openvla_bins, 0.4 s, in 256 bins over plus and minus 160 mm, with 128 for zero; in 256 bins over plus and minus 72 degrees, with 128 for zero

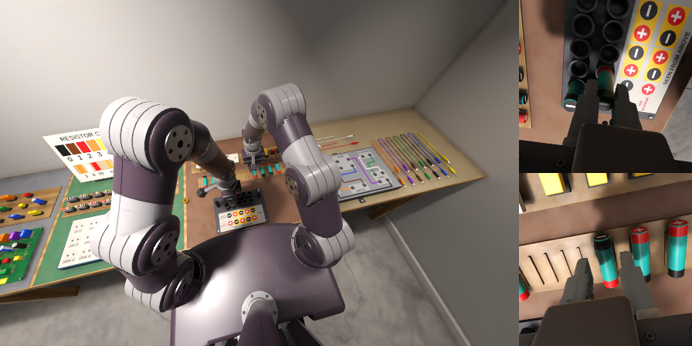R -27 -28 829, 0 52 85, 97 -20 12, 30. L -113 105 700, -1 53 85, 23 83 -51, 17. Base. Camera 738, 0 -52 -85

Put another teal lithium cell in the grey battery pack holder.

128 132 134 128 128 128 82 128 132 134 128 128 128 36 128 128 128
